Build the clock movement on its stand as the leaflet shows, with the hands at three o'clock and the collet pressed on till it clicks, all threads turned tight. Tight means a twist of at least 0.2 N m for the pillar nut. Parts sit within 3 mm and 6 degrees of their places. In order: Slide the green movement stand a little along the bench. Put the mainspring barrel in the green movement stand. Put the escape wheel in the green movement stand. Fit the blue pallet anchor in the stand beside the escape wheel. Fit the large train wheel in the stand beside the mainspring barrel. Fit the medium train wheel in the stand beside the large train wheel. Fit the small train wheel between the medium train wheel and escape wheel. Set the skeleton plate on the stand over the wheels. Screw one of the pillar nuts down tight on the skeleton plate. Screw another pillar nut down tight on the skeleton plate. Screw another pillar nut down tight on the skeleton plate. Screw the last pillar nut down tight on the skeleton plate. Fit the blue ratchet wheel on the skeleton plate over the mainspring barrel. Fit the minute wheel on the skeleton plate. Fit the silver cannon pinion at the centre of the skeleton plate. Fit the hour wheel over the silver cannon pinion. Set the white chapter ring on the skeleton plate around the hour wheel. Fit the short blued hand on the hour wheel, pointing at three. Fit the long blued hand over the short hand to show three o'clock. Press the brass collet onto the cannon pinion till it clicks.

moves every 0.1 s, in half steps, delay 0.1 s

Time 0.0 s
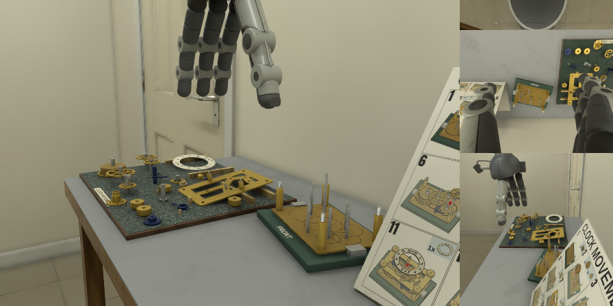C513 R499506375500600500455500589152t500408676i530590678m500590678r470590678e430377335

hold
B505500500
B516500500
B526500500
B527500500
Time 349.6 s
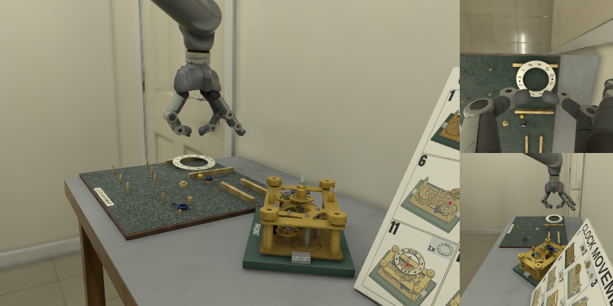C513 R477544490494599511588500547020t500477658i530625657m500520660r470619662e425437411

Rr500505496
hold
hold
Rr500502498
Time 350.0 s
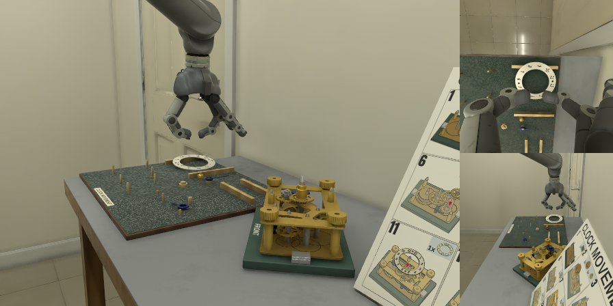C513 R477545490494599511588500547020t500477658i530625657m500520660r470623658e425437411

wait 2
R500504498t500493500m500507500
R500506500t500485502m500516502
R500506500t500482509m500523515
R500506500t500475518m500522516
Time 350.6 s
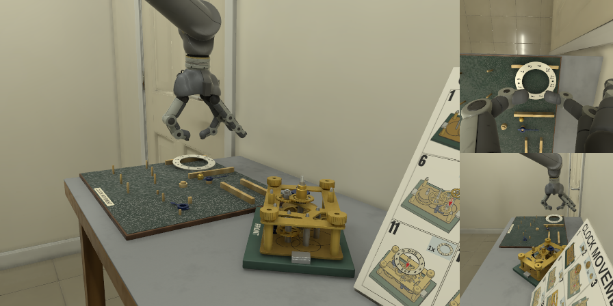C513 R477546490494599511588500547032t500472658i530625657m500527661r470623659e425438411

R500506498502502498500t500470515m500525512
R500510498t500469509m500526505
R498524500t500477502m500522501
R500542500500500498500m500514500
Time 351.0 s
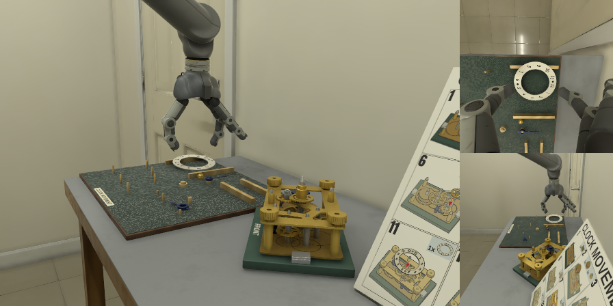C513 R477547490495599512588499547096t500439676i530625657m500559678r470623659e425438411

R502544500t500495499
R500536500m500502500
R500524500
R500518498
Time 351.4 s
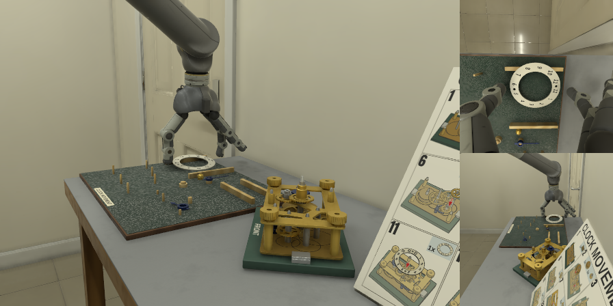C513 R477557490495599512588498547122t500426676i530625657m500572678r470623659e426443413

R500508500t500499500
hold
hold
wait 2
Rt500509500m500492500r500502498
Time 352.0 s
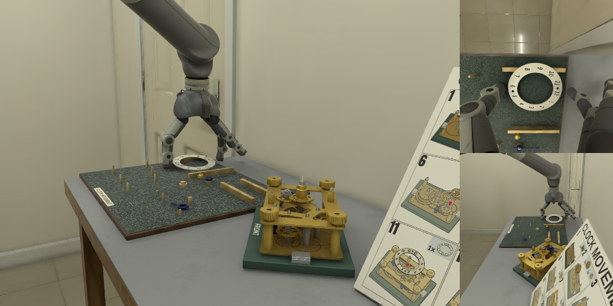C513 R477558490495599512588499547123t500425676i530625657m500572678r470623659e426444413

Rt500512500m500488500
Rt500512500m500488500
Rt500509500m500495500
Rt500497500m500499500
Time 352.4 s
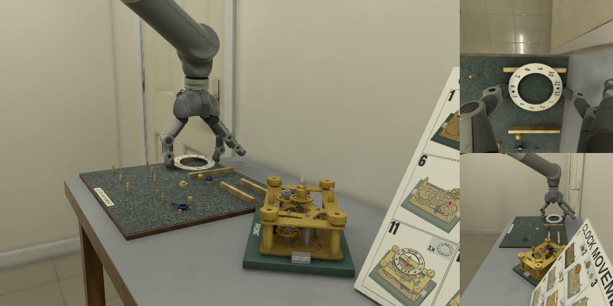C513 R477558490495599512588499547106t500433675i530625657m500563678r470622659e426444413

Rt500499501i500497502m500494500r500501499
Rt500500501i500493506m500491500r500497502
R500502498t500504501i500493506m500489500r500495504
R500498498t500507500i500492506r500495504
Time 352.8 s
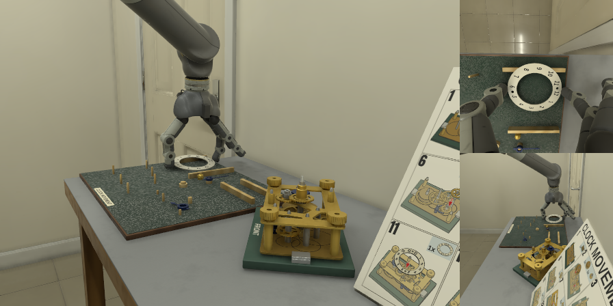C513 R477558490495599512588499547106t500431676i530620660m500560678r470618663e426444413

R500488500t500508500i500492506r500498502
R500474500i500492506
R500456500t500507500i500492505m500491500
R500454500i500513490m500505500r500507494
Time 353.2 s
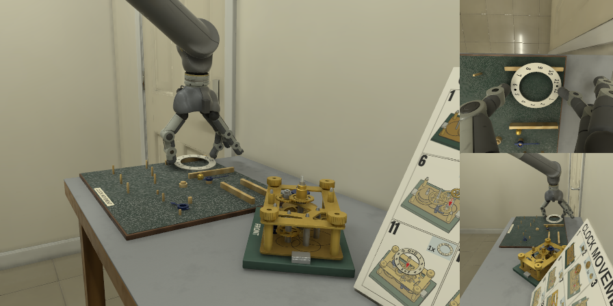C513 R477554490495599512588498547092t500437676i530611668m500552678r470614666e425442412

R500460500i500515489r500507494
R500478498r500509493
Rr500507494
Ri500502498
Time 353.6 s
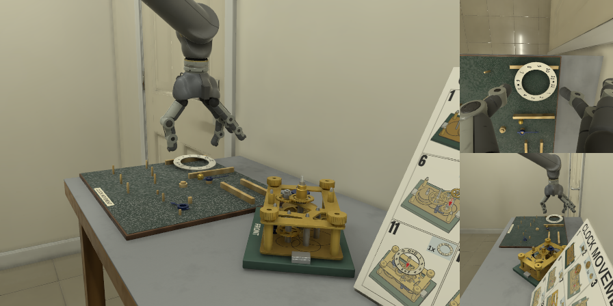C513 R477547490496599513588498547095t500439676i530624658m500558678r470622660e424437411

R500500500t500499500m500501500
R500496500500502500500t500491500m500510500
R500492500500506502500t500486500m500515500
R498490500498510502500m500512500
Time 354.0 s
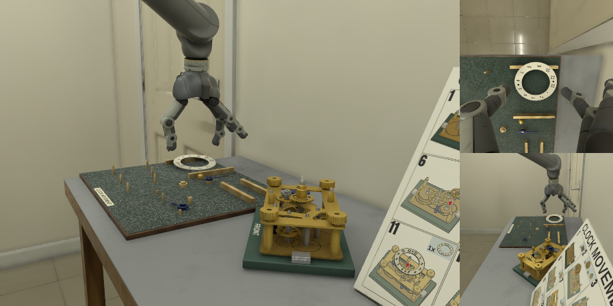C513 R477547490495599512589498546105t500435676i530625657m500563678r470625657e424437411

R500490500498510502500
hold
R500498500500502500500
hold
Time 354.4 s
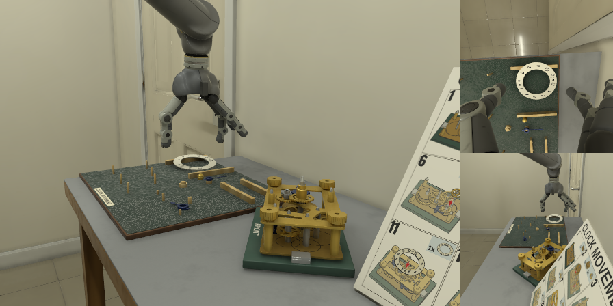C513 R477545490495599512591500541122t500426676i530625657m500572678r470625657e424437411

R500498500
hold
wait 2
R502508500
R502520498
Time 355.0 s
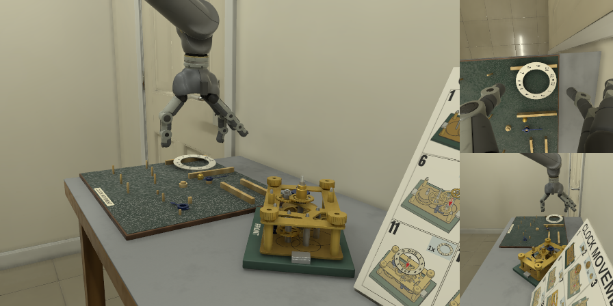C513 R477545490495599512592500540123t500426676i530625657m500572678r470625657e424436411

R502534498
R502542500
R500542500
R500536500
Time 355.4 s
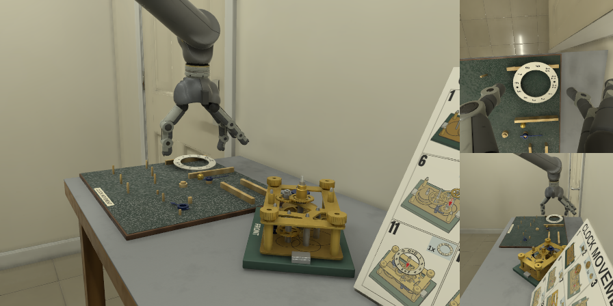C513 R478552490495599511592500540123t500426676i530625657m500572678r470625657e425441412

R502526500
R502518498
R500508500
hold
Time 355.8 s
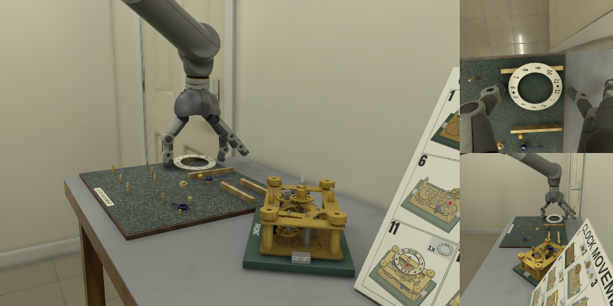C513 R478558490495599511592500540123t500426676i530625657m500572678r470625657e426445413

hold
hold
hold
Rt500510500m500492500
Rt500514500m500488500
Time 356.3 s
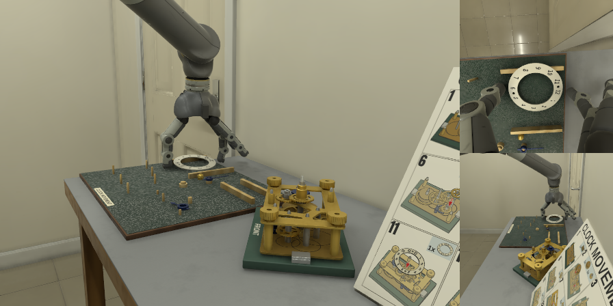C513 R478558490495599512592500540122t500426676i530625657m500572678r470625657e426445413

Rm500488500
Rm500495500
Rt500495500i500499501
Rt500498501i500495504m500492501r500496504
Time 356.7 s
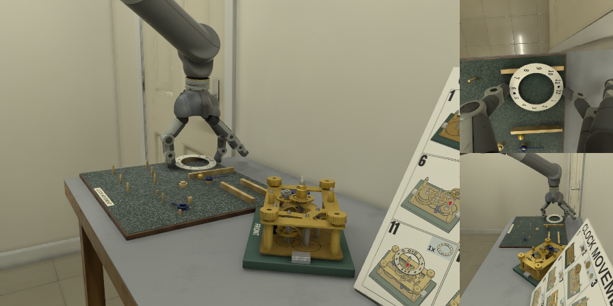C513 R478558490495599512592500540105t500435676i530625657m500563678r470625657e426445413

R500496498t500500501i500493506m500490501r500493506
R500488498t500507501i500493506m500488500r500493506
R500472500t500509501i500492506m500491500r500492506
R500456500t500508500i500492506r500492506
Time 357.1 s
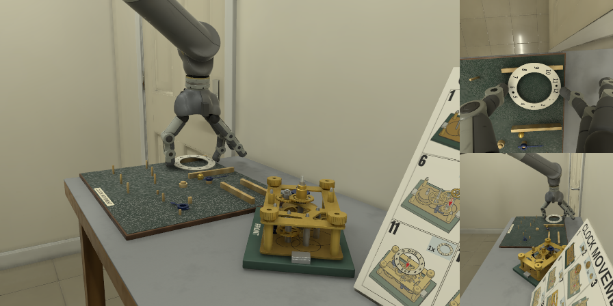C513 R478556490495599512592500540098t500434677i530618663m500555678r470618663e426444413

R500454500t500506500i500492506m500496500r500492506
R500462500t500502499i500511491m500506500r500510491
R500478500r500511491
Rr500512491
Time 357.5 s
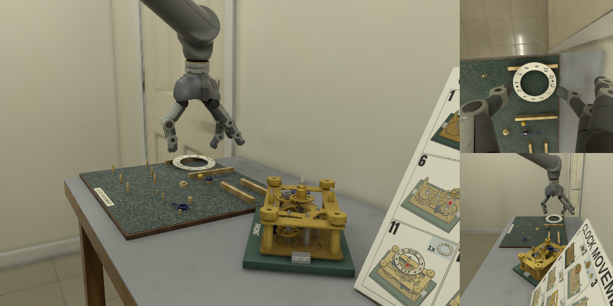C513 R478548490495599512592499540090t500440676i530617663m500554678r470617663e425438411

R500498500
Rt500499500m500502500
R500496498t500490500m500510500
R500494498t500485500m500515500
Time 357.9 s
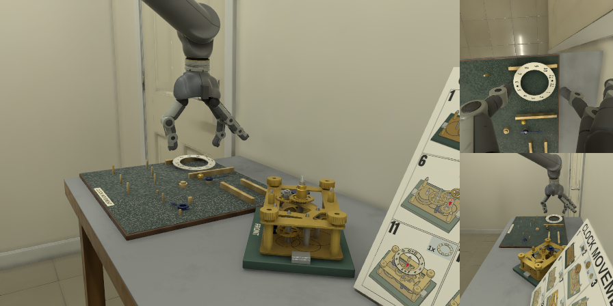C513 R478547490495599512592500540095t500440676i530624657m500558678r470624658e425438411

R500490500
R500490500
R500492500
hold
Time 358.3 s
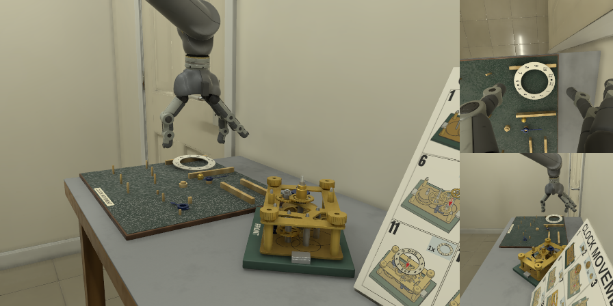C513 R478545490495599512592500540122t500427676i530625657m500572678r470624658e425436411

hold
hold
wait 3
R498508500
R496518499
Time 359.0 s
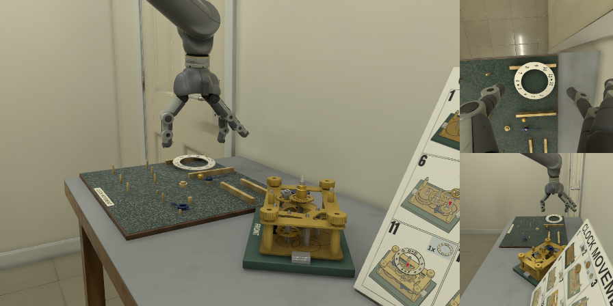C513 R478545490495599512592500540123t500426676i530625657m500572678r470624658e425436411

R496534497
R498544498
R500544498
R500536500
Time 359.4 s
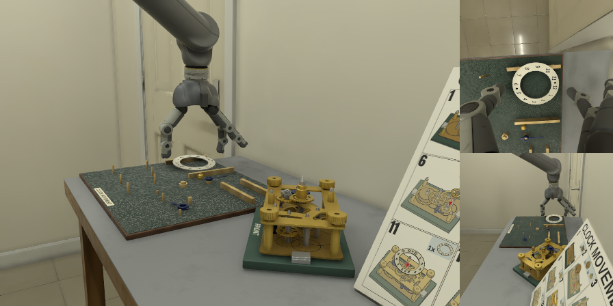C513 R477553489495599511592500540123t500426676i530625657m500572678r470624658e425440412

R500524500
R500518498
hold
hold
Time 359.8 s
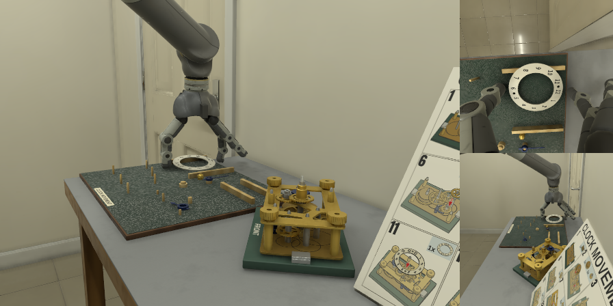C513 R477558489495599511592500540123t500425676i530625657m500572678r470624658e426444412

R500500500500500500500
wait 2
Rt500506500m500497500
Rt500514500m500489500
Rt500513500
Rt500509500m500490500
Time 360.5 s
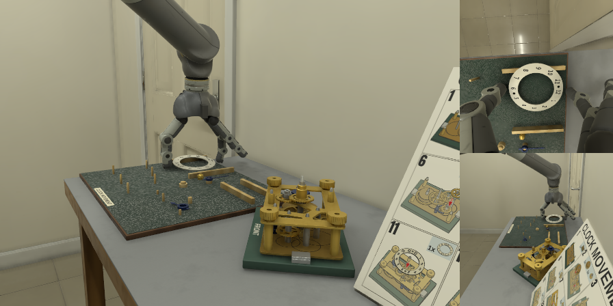C513 R477558489495599511592500540115t500430676i530625657m500568678r470624658e427444413

Rt500498501m500500499
Ri500498502m500495501r500499500
Rt500500501i500493506m500491501r500495504
Rr500492507
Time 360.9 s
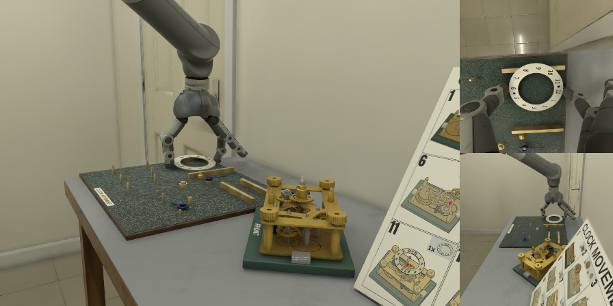C513 R477558489495599511592500540108t500432676i530624657m500564678r470623659e427444412

R498500500t500507500i500492506m500489500r500493505
R498492500i500492506r500494504
R500482500i500492506r500495504
R500464500i500492505r500492505
